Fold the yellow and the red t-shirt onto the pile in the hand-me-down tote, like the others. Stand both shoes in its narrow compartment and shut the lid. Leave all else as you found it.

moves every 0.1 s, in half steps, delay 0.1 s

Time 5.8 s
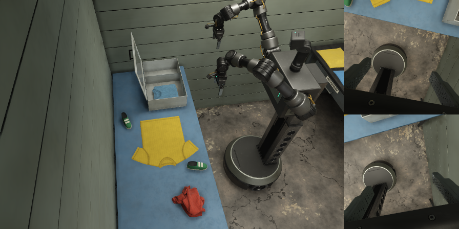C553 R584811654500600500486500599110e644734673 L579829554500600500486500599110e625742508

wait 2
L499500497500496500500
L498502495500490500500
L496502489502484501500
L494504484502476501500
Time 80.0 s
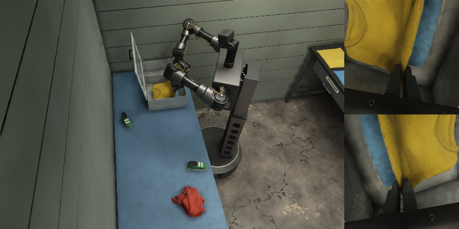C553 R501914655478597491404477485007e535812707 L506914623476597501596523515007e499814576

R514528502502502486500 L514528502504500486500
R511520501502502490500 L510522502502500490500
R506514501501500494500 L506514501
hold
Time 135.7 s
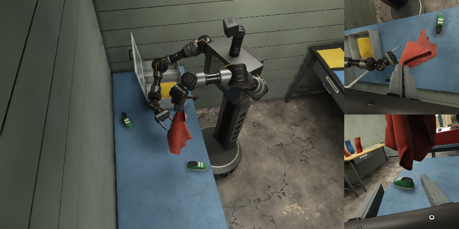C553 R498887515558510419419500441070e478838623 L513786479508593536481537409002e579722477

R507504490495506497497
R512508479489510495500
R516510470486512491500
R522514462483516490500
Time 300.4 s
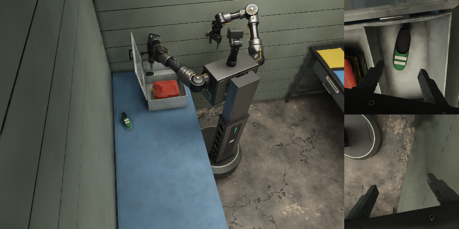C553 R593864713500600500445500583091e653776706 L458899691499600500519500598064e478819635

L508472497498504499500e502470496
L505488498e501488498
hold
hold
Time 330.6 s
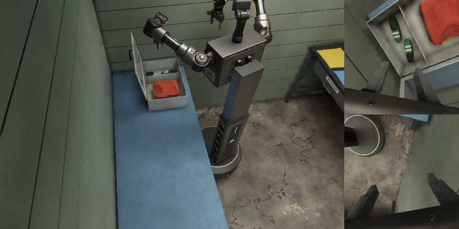C553 R590814712500600500443500582091e650726707 L475839681502599516442514420041e466749610

L447442458506528501495
L444442454508528502500
L440442453508528502496e476490427
L439444452509526500500e477496430
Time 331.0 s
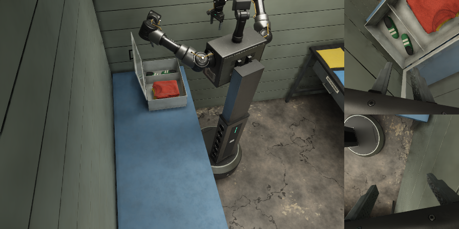C553 R590814713500600500443500582091e650727707 L464827672506598520427518434031e461745596

L435448450509526500495
L432456451508528502500
L432468451506528501500
L429478454506526501500
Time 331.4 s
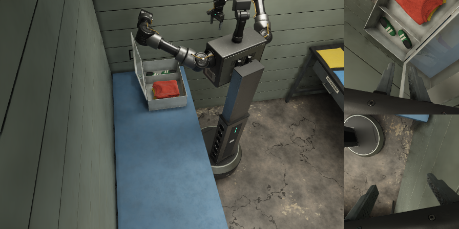C553 R590814712500600500443500582091e650726707 L451818663510596525416521450026e458744584

R502500501 L428490456508524502500e488514468
L428496456508524502500
L424502454506522501497
L422504455505520503500
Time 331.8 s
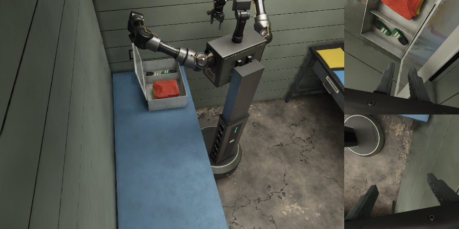C553 R590814713500600500443500582091e650727707 L437816654514595528409523466026e456746579

L423508458505520503500
L425510461505520503500
L432512466504518500500
L449512477502512501500e501518540
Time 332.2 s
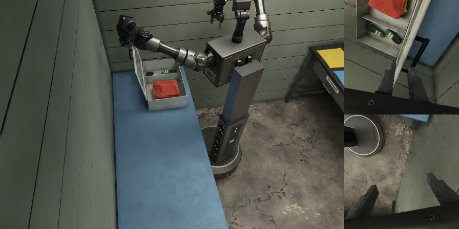C553 R590814712500600500443499582091e650726707 L421817646517594529405524480023e456747582

L466508484502508501500
L484504492
hold
hold
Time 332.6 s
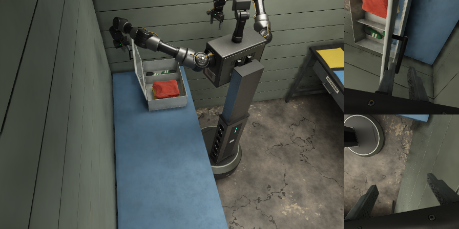C553 R590814713500600500443500582091e650726707 L415819643519594530404524485023e456750587

hold
hold
L501504503
L502508505
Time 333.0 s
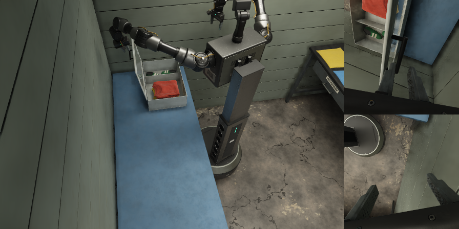C553 R590814712500600500443500582091e650726707 L415819643519594529404524485023e456750587

L507516510
L508520510
L509526513
L509530513
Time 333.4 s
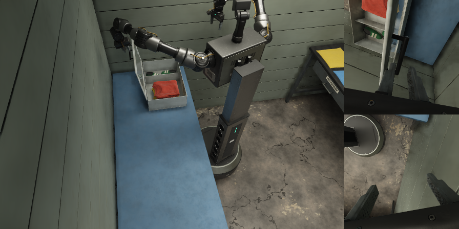C553 R590814713500600500443500582091e650726707 L416822645519594529404524485023e455752586

L509534513
L508534512e493528501
L508534512
L507532510
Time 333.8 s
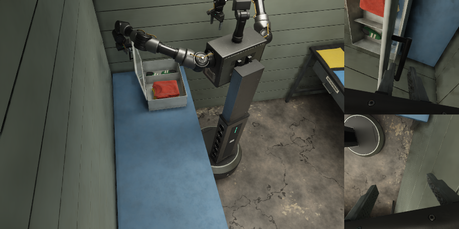C553 R590814713500600500443500582091e650727706 L418829647519594529404524485023e454757587

L507530508
L506528507
L504522506
L503514503
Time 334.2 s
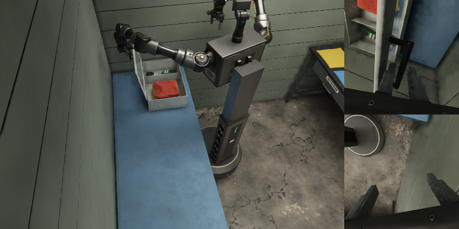C553 R590814713500600500443500582091e650726706 L419835649519594529404524485023e453760587

L501506503
hold
hold
hold
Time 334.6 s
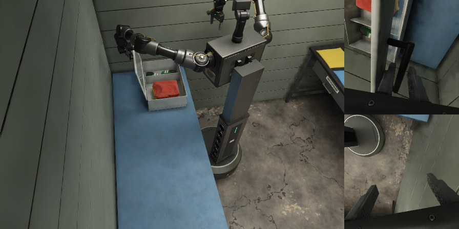C553 R590814713500600500443500582091e650726706 L419836649519594530404524485023e453761587

L501500498500500500497
hold
hold
L500498500500500500497
hold
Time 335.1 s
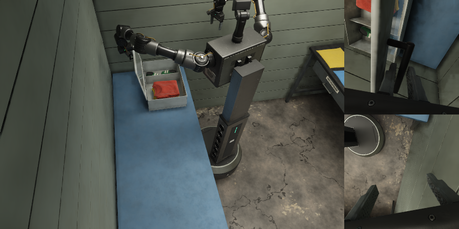C553 R590814713500600500443500582091e650727706 L419836649519594530404524485017e453761586

L502498501500500500497
L502500501
L500500500500500500497
hold
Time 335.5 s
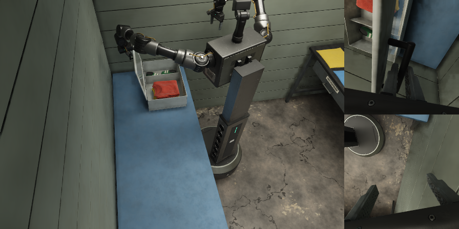C553 R590814713500600500443500582091e650726706 L419836649519594530404524485012e453760586

L500500500500500500497
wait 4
L506498501499500502500
L514496502
L529492504498500504500
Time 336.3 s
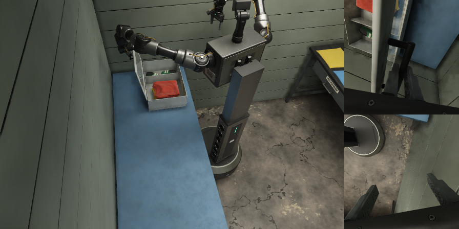C553 R590814713500600500443500582091e650726707 L420836649518594529404523484012e453760585

L540490505499502506500
L549490507498502508500
L556490508498500508500
L558490509498500508500
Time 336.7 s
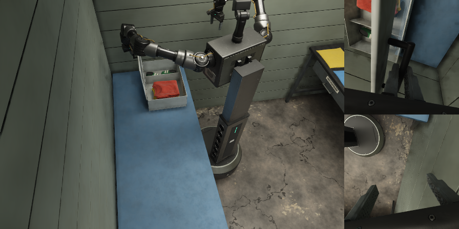C553 R590814712500600500443500582091e650727707 L429834651512595528403517484012e452759578

L558494509498502510500
L558496509498502510500
L559498510498500508500
L559500510498500508500
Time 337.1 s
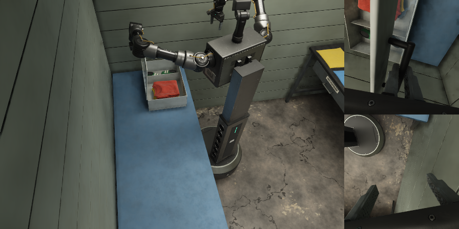C553 R590814712500600500443500582091e650727706 L440833653505596528402510484012e452758575

L558502509498502508500
L558504509498502510500
L558508509498502508500
L558510509497502507500
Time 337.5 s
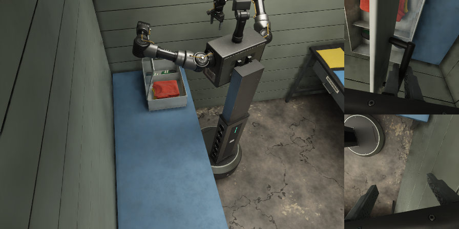C553 R590814713500600500443500582091e650726706 L452834655498596527401503484011e452757576

L558512509497502507500
L558514509496500509500e507488532
L558516509498502510500e509488537
L553518509498502510500
